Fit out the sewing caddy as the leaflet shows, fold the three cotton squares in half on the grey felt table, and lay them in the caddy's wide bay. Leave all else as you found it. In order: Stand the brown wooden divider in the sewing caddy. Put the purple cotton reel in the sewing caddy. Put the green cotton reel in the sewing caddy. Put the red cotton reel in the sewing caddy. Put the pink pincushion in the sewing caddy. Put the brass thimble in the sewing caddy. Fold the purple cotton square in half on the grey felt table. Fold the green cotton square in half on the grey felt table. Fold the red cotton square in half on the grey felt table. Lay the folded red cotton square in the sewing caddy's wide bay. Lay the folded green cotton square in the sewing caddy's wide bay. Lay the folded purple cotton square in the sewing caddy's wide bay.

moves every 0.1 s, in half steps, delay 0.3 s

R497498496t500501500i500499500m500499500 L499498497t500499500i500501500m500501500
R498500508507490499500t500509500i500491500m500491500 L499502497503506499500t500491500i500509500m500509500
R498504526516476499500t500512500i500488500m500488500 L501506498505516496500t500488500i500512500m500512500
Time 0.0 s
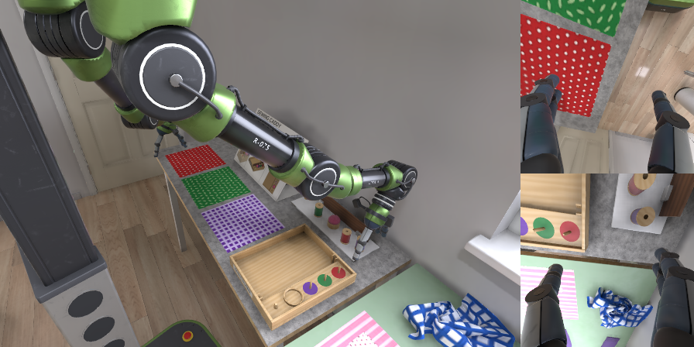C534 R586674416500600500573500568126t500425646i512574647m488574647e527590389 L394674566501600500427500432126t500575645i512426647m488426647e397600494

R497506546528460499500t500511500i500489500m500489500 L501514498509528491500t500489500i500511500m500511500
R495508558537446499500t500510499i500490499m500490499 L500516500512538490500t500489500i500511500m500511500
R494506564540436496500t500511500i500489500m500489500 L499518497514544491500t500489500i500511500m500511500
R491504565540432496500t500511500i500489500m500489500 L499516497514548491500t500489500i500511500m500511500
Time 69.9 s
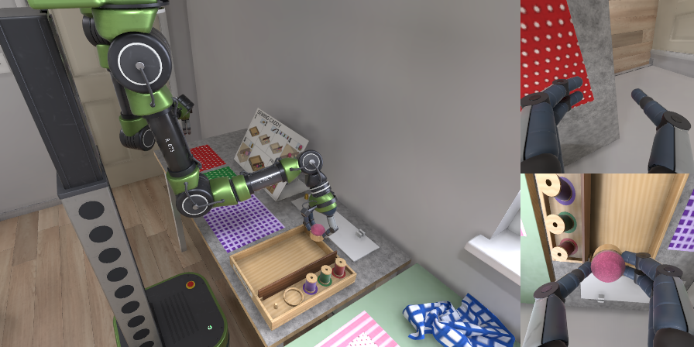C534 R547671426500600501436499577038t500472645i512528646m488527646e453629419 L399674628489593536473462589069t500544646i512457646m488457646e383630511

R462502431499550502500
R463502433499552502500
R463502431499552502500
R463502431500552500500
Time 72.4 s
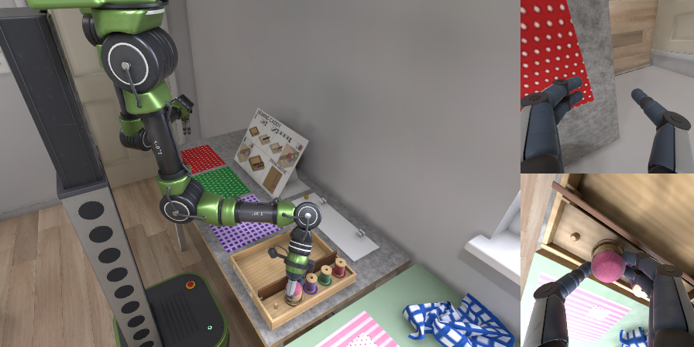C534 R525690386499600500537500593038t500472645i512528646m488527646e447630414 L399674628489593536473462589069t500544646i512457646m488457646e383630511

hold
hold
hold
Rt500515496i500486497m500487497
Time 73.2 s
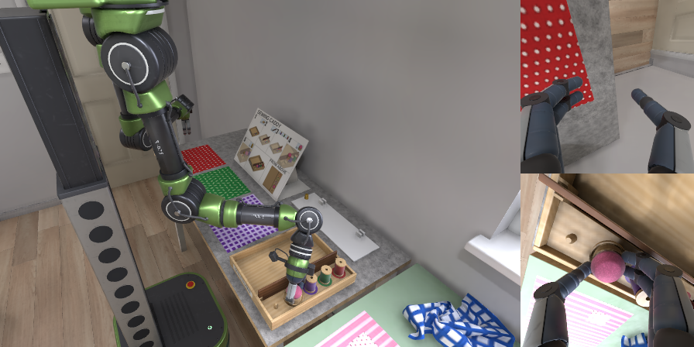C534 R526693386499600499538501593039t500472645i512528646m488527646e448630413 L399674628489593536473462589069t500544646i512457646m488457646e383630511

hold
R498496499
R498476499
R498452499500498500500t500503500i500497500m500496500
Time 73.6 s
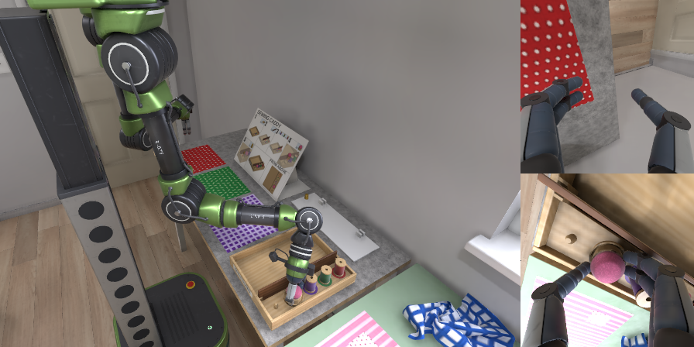C534 R526694386499600499538501593044t500469645i512530646m488530646e448630413 L399674628489593536473462589069t500544646i512457646m488457646e383630511

R500430509501494498500t500504500i500496500
R502422522501486498500m500495500
R507436542501474498500t500504500i500496500m500496500
R510458559501462498500t500504500i500496500m500496500
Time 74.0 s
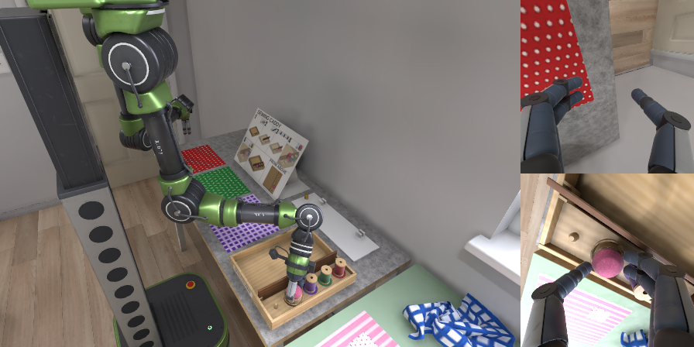C534 R526690386499600499537501593042t500470645i512530646m488529646e448630414 L399674628489593536473462589069t500544646i512457646m488457646e383630511

R514476573501454498500i500496500m500497500
R516486578500450500500t500501500i500499500m500499500
R515492580500448500500t500507498i500495499m500494499
R514494582500448500500t500501500i500499500m500499500
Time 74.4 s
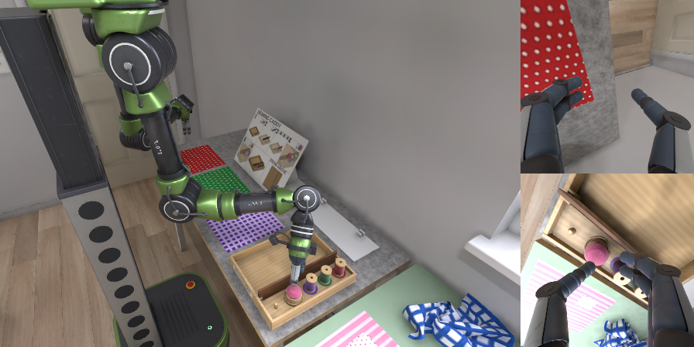C534 R527680393500600499524501597033t500475645i512525646m488524646e446630414 L399674628489593536473462589069t500544646i512457646m488457646e383630511

R514494582503448499500t500506499i500495499m500495499
R516494583503450499500t500497502i500500501m500502501
R516494583502450501500
R516496583500450500500i500502501
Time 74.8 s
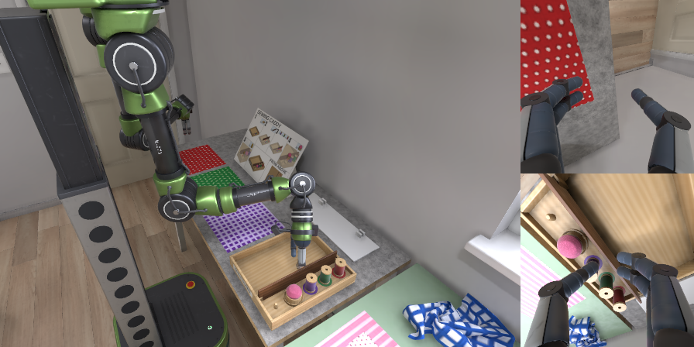C534 R530679406500600499495501600026t500479644i512522646m488521646e444630415 L399674628489593536473462589069t500544646i512457646m488457646e383630511

R516496583500448500500t500499500m500501500
R516496583501448498500
R516496583503450499500
R515496584503450499500
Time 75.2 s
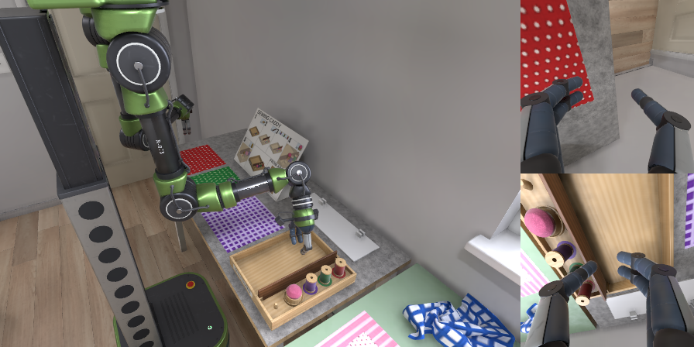C534 R533678419500600499468501595029t500477646i512522647m488522647e444630416 L399674628489593536473462589069t500544646i512457646m488457646e383630511

R517498585502450501500
R516498587500448500500
R517498588500448500500
R517498590501448498500
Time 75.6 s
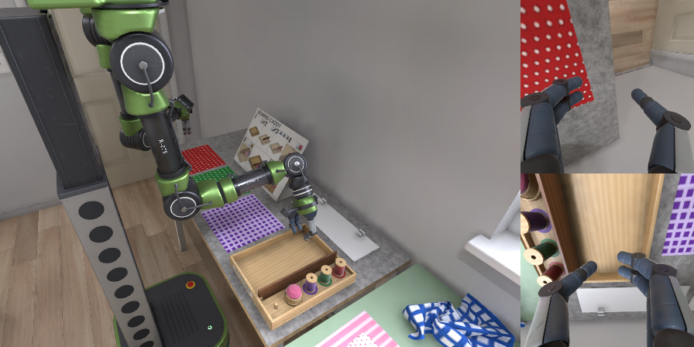C534 R536678432500600499443500582029t500477645i512522647m488522647e445630417 L399674628489593536473462589069t500544646i512457646m488457646e383630511

R517500590503450499500
R518500591503450499500
R517502592502450501500
R518502595500450500500
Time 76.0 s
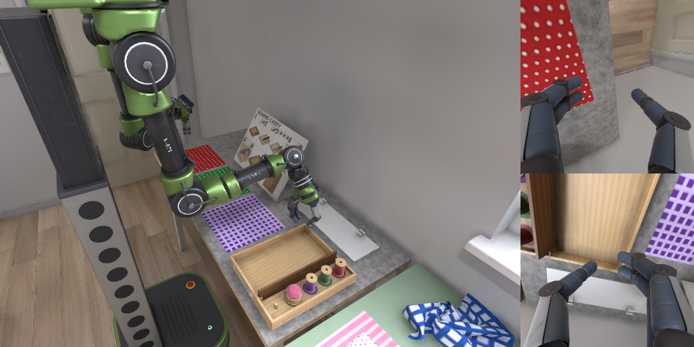C534 R539678447500600499422501562029t500477645i512522647m488522647e448630419 L399674629489593536473462589069t500544646i512457646m488457646e383630511

R518502595502450501500
R520502596503450499500
R519504598503448499500
R518504600504448500500
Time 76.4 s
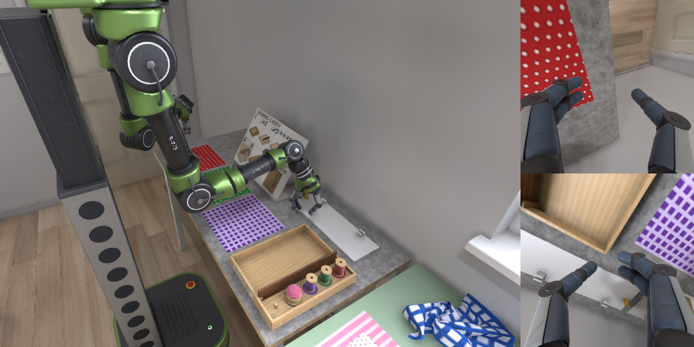C534 R542678462500600499408500538029t500477645i512522647m488522647e452629423 L399674629489593536473462589069t500544646i512457646m488457646e383630511

R520506600504450500500
R521506603506450501500
R521508603506450501500
R520508605508450502500
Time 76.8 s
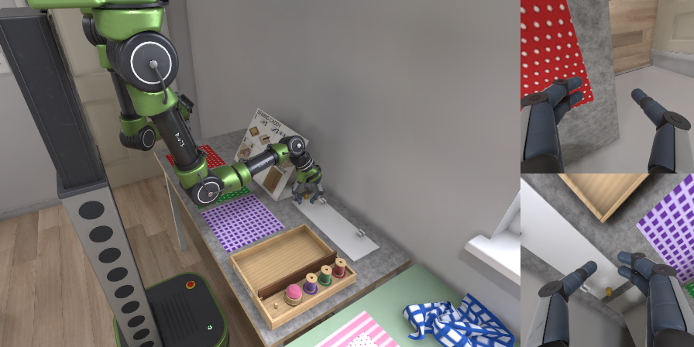C534 R545679478500600500401500511029t500477645i512522647m488522647e457627428 L399674629489593536473462589069t500544646i512457646m488457646e383630511

R522508606511450501500
R521512603511450501500
R518524595511456501500
R517538581508462502500
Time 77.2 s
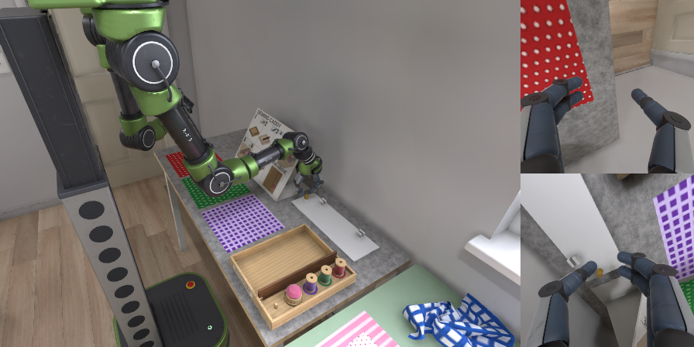C534 R549680495498600502401499483029t500477645i512522647m488522647e464624435 L399674629489593536473462589069t500544646i512457646m488457646e383630511

R511550553506474501500
R506554528
R501540507
R498522499
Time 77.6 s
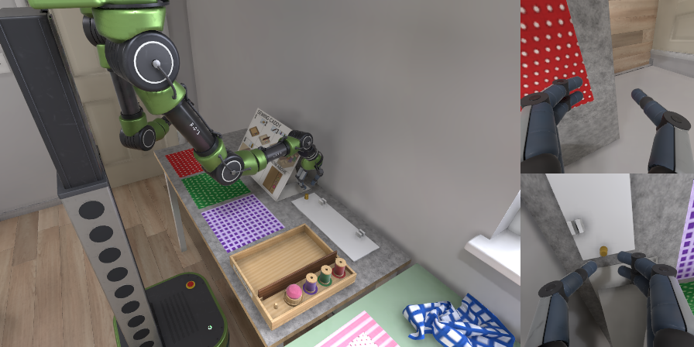C534 R552685510496600506408499460029t500477645i512522647m488522647e472619443 L399674629489593536473462589069t500544646i512457646m488457646e383630511

hold
hold
hold
hold
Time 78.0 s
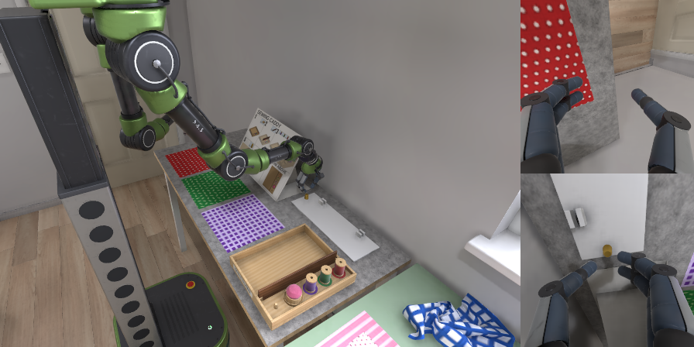C534 R553691512496600507410499456029t500477645i512522647m488522647e475617446 L399674629489593536473462589069t500544646i512457646m488457646e383630511

R501514498
R503528499
R503540499
R501544498
R499542497
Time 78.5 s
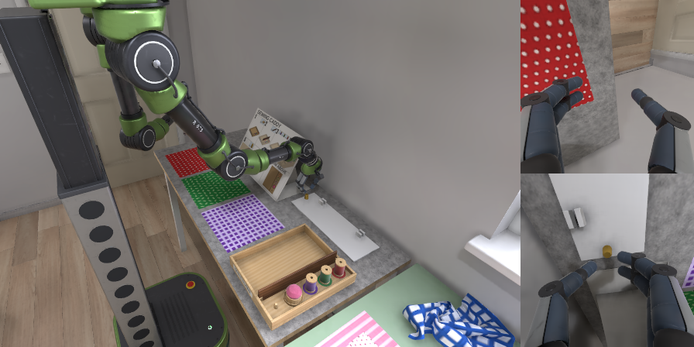C534 R553692512496600507410499456029t500477645i512522647m488522647e475617446 L399674629489593536473463589069t500544646i512457646m488457646e383630511

R498536499
R498524499
hold
hold
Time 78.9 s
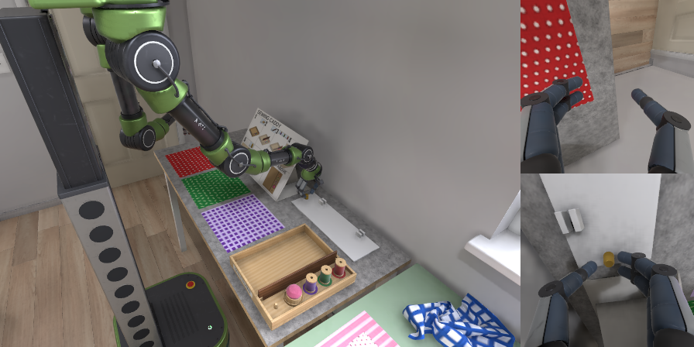C534 R553699513496600507410499456029t500477645i512522647m488522647e477615448 L399674629489593536473462589069t500544646i512457646m488457646e383630511

Rt500504500i500496500m500496500
R499498497t500505500i500495500m500495500
Rt500505500i500495500m500495500
Rt500505500i500495500m500495500
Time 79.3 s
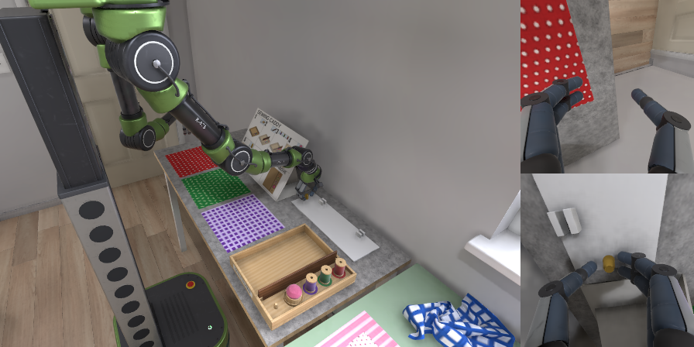C534 R553702513496600507410499456029t500477645i512522647m488522647e478614449 L399674629489593536473462589069t500544646i512457646m488457646e383630511

Rt500505500i500495500m500495500
Rt500505500i500495500m500495500
Rt500505500i500495500m500495500
Rt500503500i500495500m500495500
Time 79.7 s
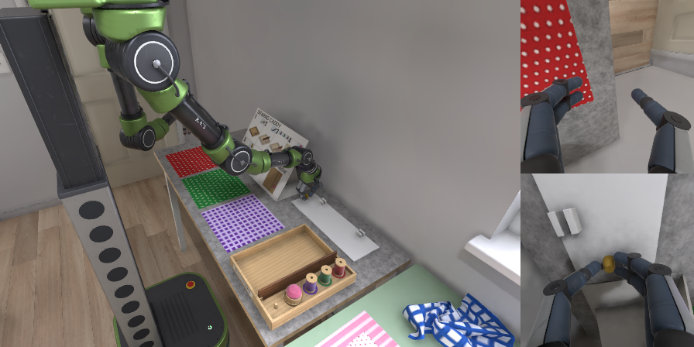C534 R553702513496600507410499456016t500483645i512517647m488516647e478615449 L399674629489593536473462589069t500544646i512457646m488457646e383630511

Rt500502499i500498499m500499499
Rt500505497i500496498m500497498
R499496497t500506497
R499480497t500506498i500495498m500496499
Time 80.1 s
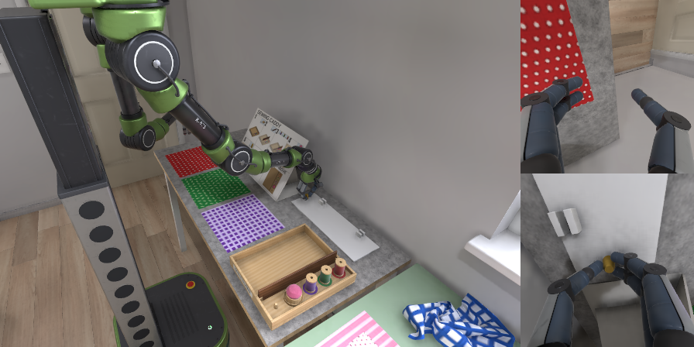C534 R553702513496600507410499456009t500486646i512513647m488512647e478615448 L399674629489593536473462589069t500544646i512457646m488457646e383630511

R499458497
R498436499
R498422499
R498420499
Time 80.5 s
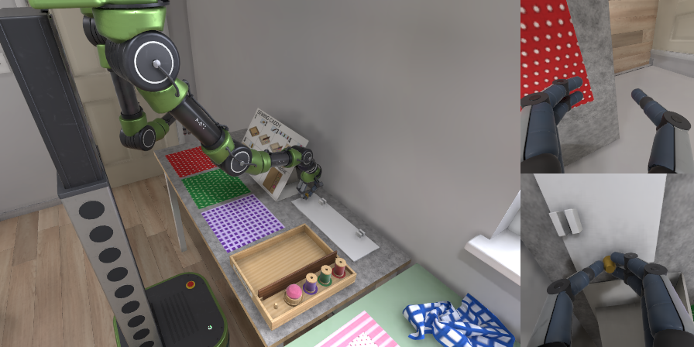C534 R553700513496600507410499456008t500488645i512513647m488512646e478615448 L399674629489593536473463589069t500544646i512457646m488457646e383630511

R499428497
R497452496
R499472497
hold
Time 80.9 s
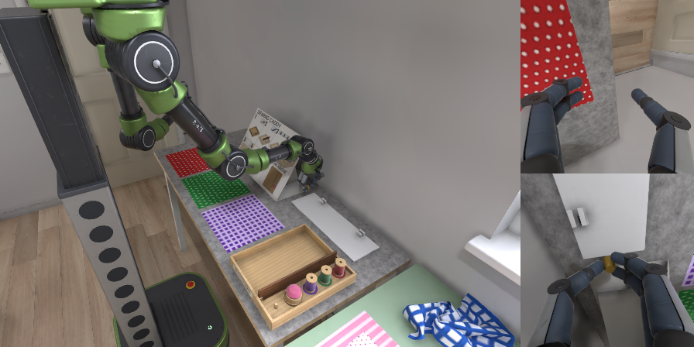C534 R553689513496600507410500456008t500488645i512513647m488512647e475617446 L399674629489593536473462589069t500544646i512457646m488457646e383630511

hold
hold
hold
R489482487500502500500
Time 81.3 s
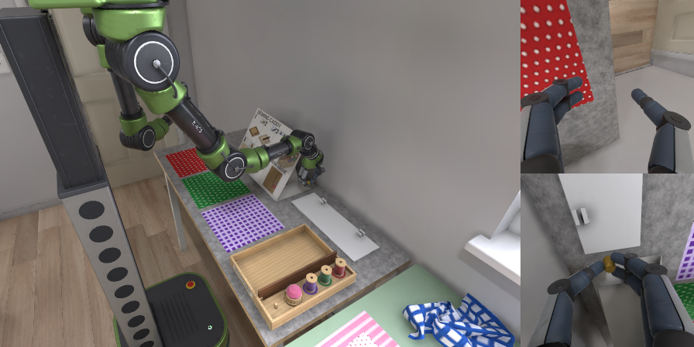C534 R553684513496600507410499456008t500488645i512513647m488512647e474618445 L399674629489593536473462589069t500544646i512457646m488457646e383630511

R482466470500504500500
R493456435496516498500
R515458402493528496500
R533466371488538496500
R540474354488544496500
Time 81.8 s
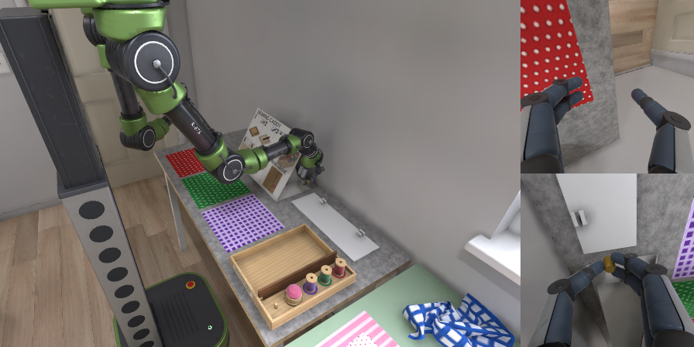C534 R552681510496600507410499457008t500488645i512513647m488512647e472619444 L399674629489593536473463589069t500544646i512457646m488457646e383630511

R532480339490548497500
R517484329492550498500
R496486322496550500500
R477490319497548501500
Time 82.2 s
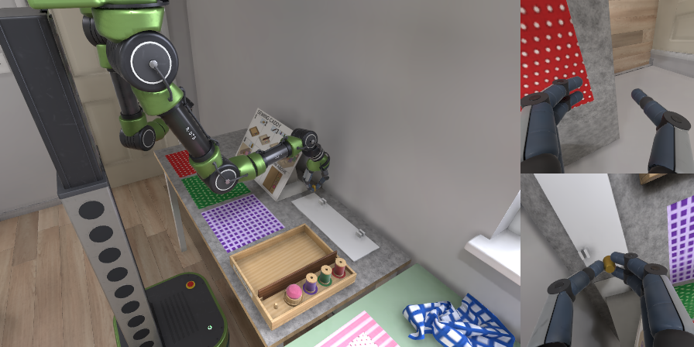C534 R556676491499600503403500476008t500488645i512513647m488512647e469622437 L399674629489593536473463589069t500544646i512457646m488457646e383630511

R460494321497548501500
R450496323498548499500
R440498329498550499500
R432500332497550501500
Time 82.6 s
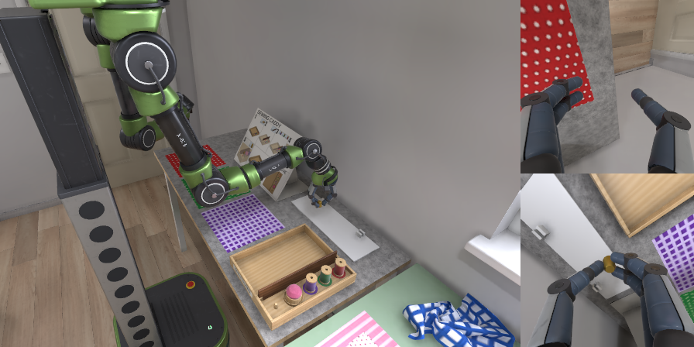C534 R556674463500600501400500504008t500488645i512513647m488512647e462626427 L399674629489593536473462589069t500544646i512457646m488457646e383630511

R428502339497550501500
R423504345497550501500
R421504353497550501500
R420504359499550502500
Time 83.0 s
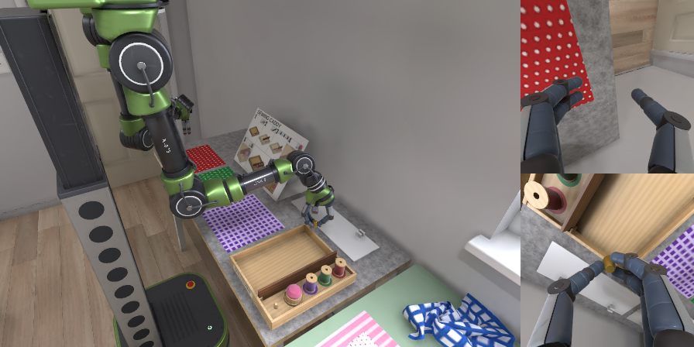C534 R547674435500600501405500530008t500488645i512513647m488512647e449630418 L399674628489593536473462589069t500544646i512457646m488457646e383630511

R420506364500550500500
R420506368500550500500
R419506370497550501500
R420506373497550501500
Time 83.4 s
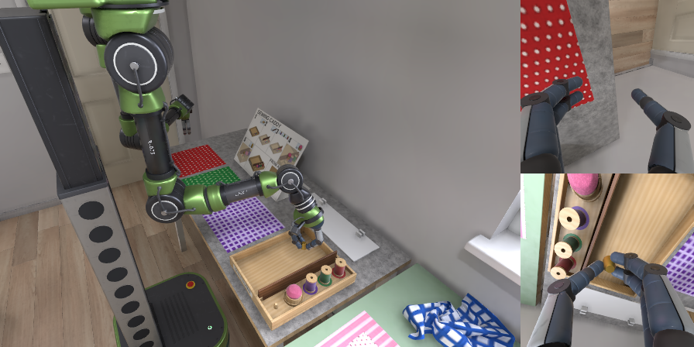C534 R534674412500600501417499555008t500488645i512513647m488512647e436630415 L399674628489593536473462589069t500544646i512457646m488457646e383630511

R423514379497546501500
R428524391497542501500
R445542415497532501500
R461558444497522501500
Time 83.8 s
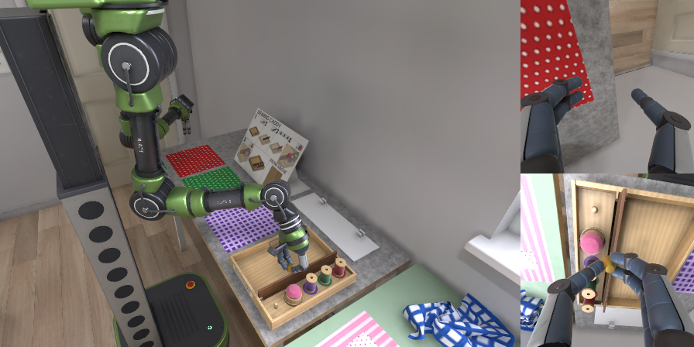C534 R522675392500600501435499576008t500488645i512513647m488512647e426629416 L399674628489593536473462589069t500544646i512457646m488457646e383630511

R480568469
R491566486500506500500
R496546495
hold
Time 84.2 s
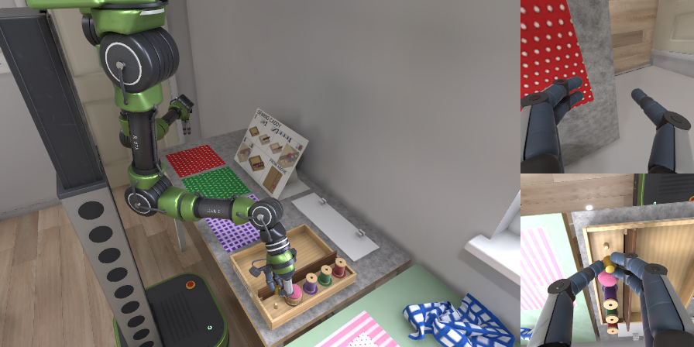C534 R513682379500600500449500586008t500488645i512513647m488512647e422629420 L399674628489593536473462589069t500544646i512457646m488457646e383630511

R498508499
hold
hold
hold
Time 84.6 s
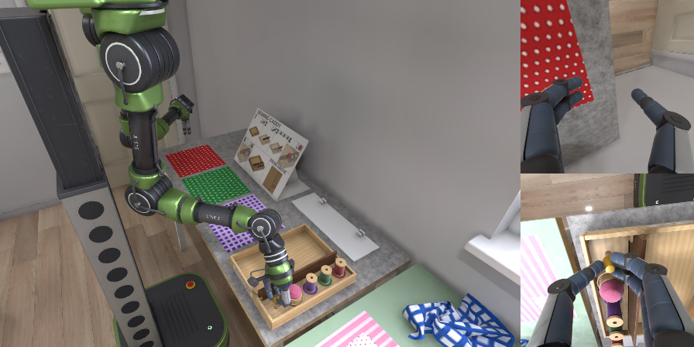C534 R513689378500600500450500587008t500488645i512513647m488512647e422629420 L399674628489593536473462589069t500544646i512457646m488457646e383630511

R499508497505498498500
R498516495511498497500
R499524493511498497500
R500528496
R499530497
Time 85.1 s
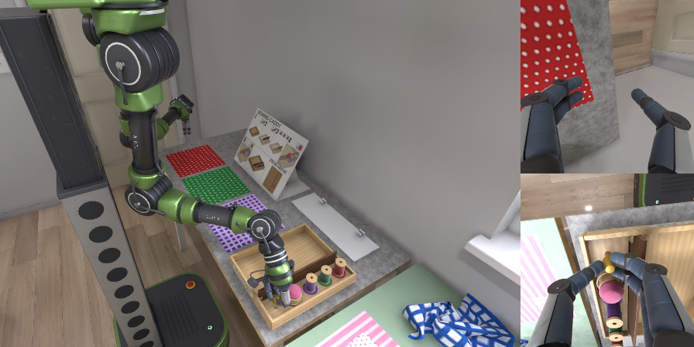C534 R512690378500600501450499587008t500488645i512513647m488512647e422629420 L399674628489593536473462589069t500544646i512457646m488457646e383630511

R498528499
R498520499501500498500
hold
hold
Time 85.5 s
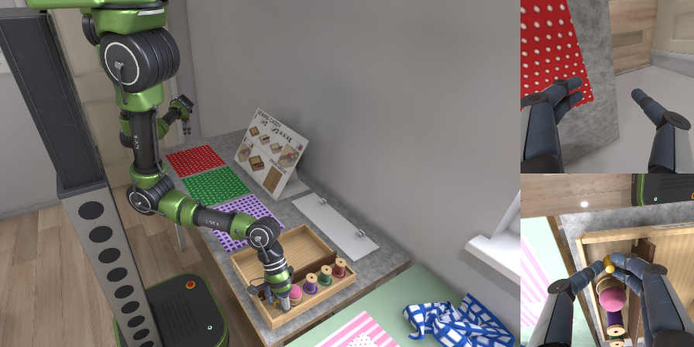C534 R513695377501600505449496586008t500488645i512513647m488512647e423629421 L399674628489593536473462589069t500544646i512457646m488457646e383630511

hold
hold
Rt500502499i500497499m500498499
Rt500501500i500500501m500500501
Rt500498500i500502500m500502500
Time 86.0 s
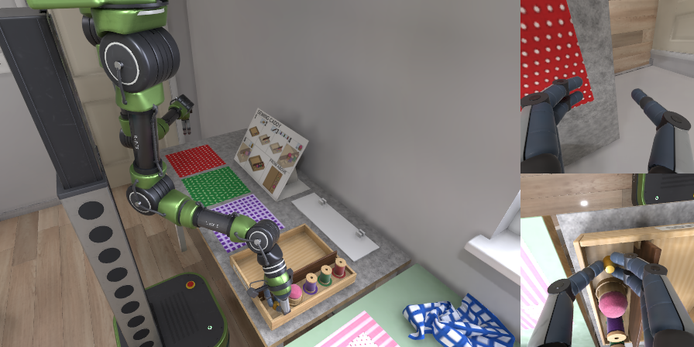C534 R513696378502600506449496586009t500487645i512514647m488513647e423629421 L399674628489593536473462589069t500544646i512457646m488457646e383630511

Rt500497500i500503500m500503500
Rt500497500m500503500
Ri500502500m500503500
hold
Rt500499500
R499488497
R499470497
R499448497497500501500
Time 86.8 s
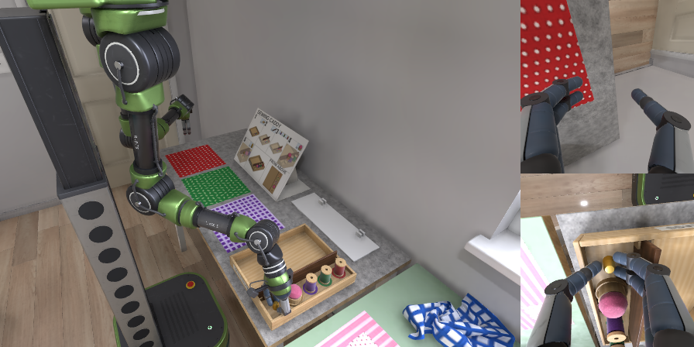C534 R513697378502600506449496586015t500484645i512517647m488516647e423629421 L399674628489593536473462589069t500544646i512457646m488457646e383630511

R498432499495500502500
R499426502492500503500t500499500
R499430502491500504500
R499446502492500503500
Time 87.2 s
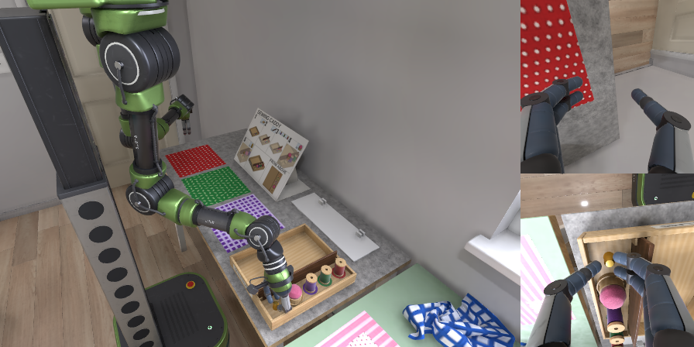C534 R513692377502600505449497586016t500483645i512517647m488516647e423629421 L399674628489593536473462589069t500544646i512457646m488457646e383630511

R498468499
hold
hold
hold
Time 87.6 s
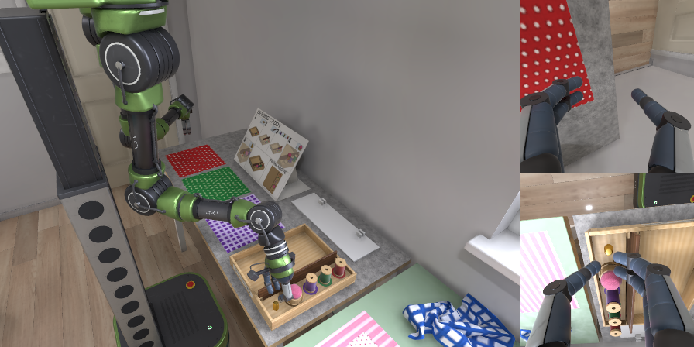C534 R513681378501600500449500586017t500482645i512517647m488516647e422629420 L399674628489593536473462589069t500544646i512457646m488457646e383630511

hold
R510500516500492500500t500492500i500508500m500508500 L522500491498506499500t500492500i500509500m500509500
R520500535500482500500t500487500i500513500m500514500 L548504482498514499500t500488500i500512500m500512500
R537502564500470500500m500512500 L587506466494526499500t500488500i500511500m500511500
R549504588501458498500 L617510453493534501500t500493499
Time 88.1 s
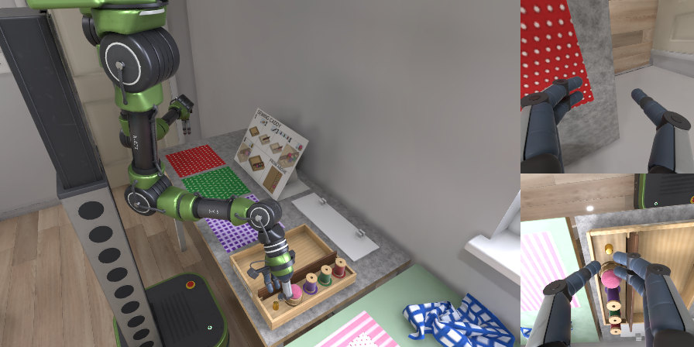C534 R513680378500600500449500586018t500482645i512517647m488517647e422629420 L399674628489593536473462589069t500544646i512458646m488458646e383630511

R556506614499448497500 L645512433491544500500t500497500
R556506635500440496500 L660514417488550501500t500493498i500506499m500506499
R550504652500436496500 L664514400487554500500t500500501i500501500m500501500
R541504661500432496500 L662514388487556500500t500501500
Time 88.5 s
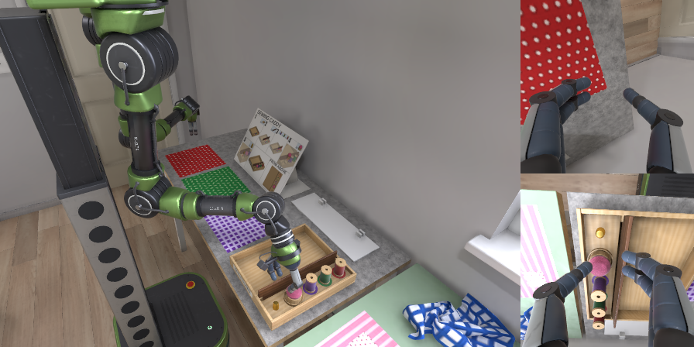C534 R519681388500600499436501577042t500470646i512529647m488529647e422629418 L413675623493594534485465593045t500531645i512469647m488469647e383630510

R527504669500432496500 L655514375487558500500t500503501
R513504674502432496500 L647514364486558502500
R500504678502432496500 L636514352486558502500
R487502681503430495500 L626512344487560502500
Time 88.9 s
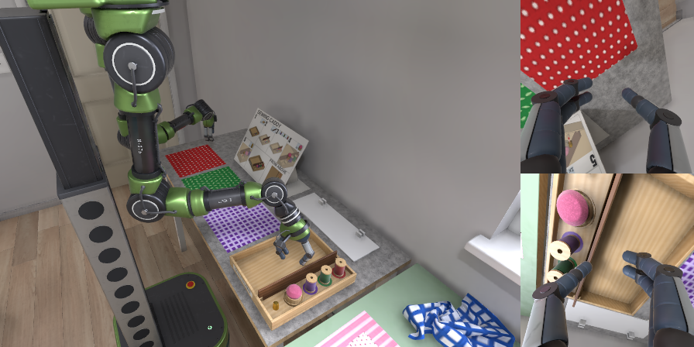C534 R527682412503600498413503550043t500469645i512530647m488530647e424629414 L440678608502596529513471595042t500530645i512471646m488471646e381630509

R473502682503430495500 L613512335487560502500
R457502683503430495500 L603510328487562504500
R440502681503430495500 L589512319487562504500
R426502678503430495500 L575510316488562505500
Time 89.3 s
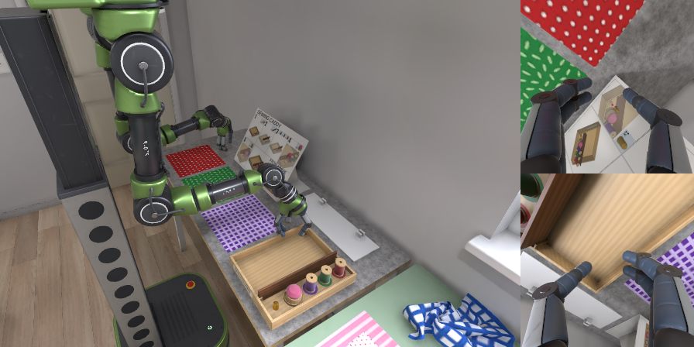C534 R528682440505600499401505514043t500469645i512530647m488530647e427630411 L462680584507597521543478587043t500531646i512471647m488471647e379630508

R418502662503434495500 L558510323488558505500
R416500644504442497500 L543508340490552506500
R429500612504454497500 L529506371491542504500
R443500583503466499500 L518504404494532503500
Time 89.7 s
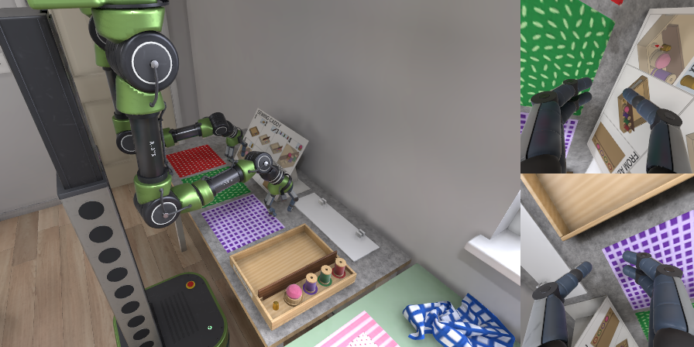C534 R519683469508600501403508476043t500469645i512530647m488530647e430630409 L476682556510599513570484569043t500531646i512471647m488471647e377630508

R463500549503478499500 L510502442
L504500471496510500500
hold
L498498495498502499500
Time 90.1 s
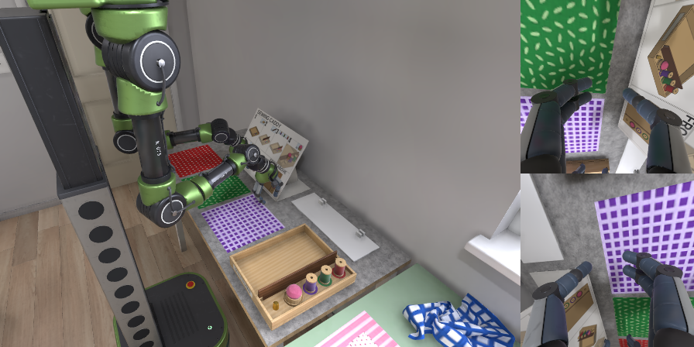C534 R509683487509599504412510453043t500469645i512530647m488530647e433630409 L481683536509599507585489552043t500531646i512471647m488471647e376630509

hold
hold
B498499500
B490497500
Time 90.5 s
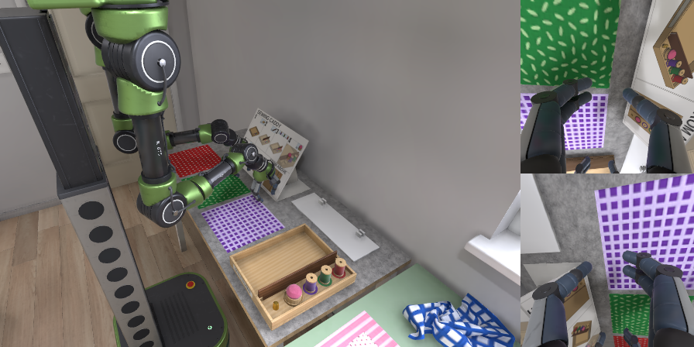C534 R507683489509599505414510450043t500469645i512530647m488530647e434630409 L481683533509599505586490550043t500531646i512471647m488471647e375630509

B479494500
B468491500
L492494494 B458489500
B449486500
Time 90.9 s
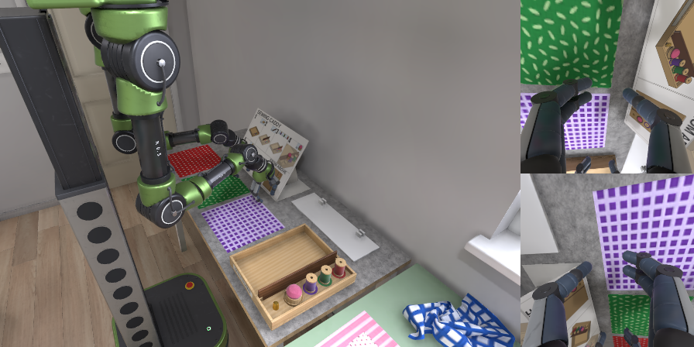C534 R506683487508600505414510450043t500469645i512530647m488530647e432630408 L480684532509599505586490550043t500531646i512471647m488471647e374630508

B443484500
B438483501
B436482501
B435482500
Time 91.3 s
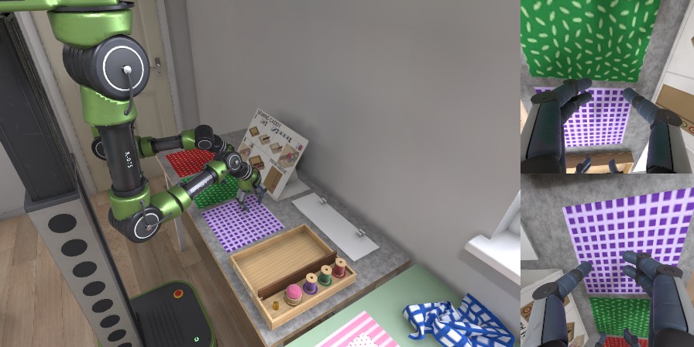C534 R491683473509599505414510450043t500469645i512530647m488530647e420630395 L465683517509599505586490550043t500531646i512471647m488471647e361630496

B436482500
B439483500
B445484500
B452487500
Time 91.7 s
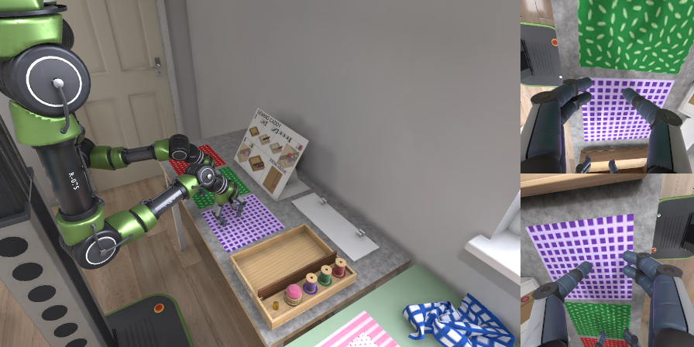C534 R472683453509599505414510450043t500469645i512530647m488530647e401630375 L446683497509599505586490550043t500531646i512471647m488471647e343630476

B460489500
B470492500
B481495500
hold
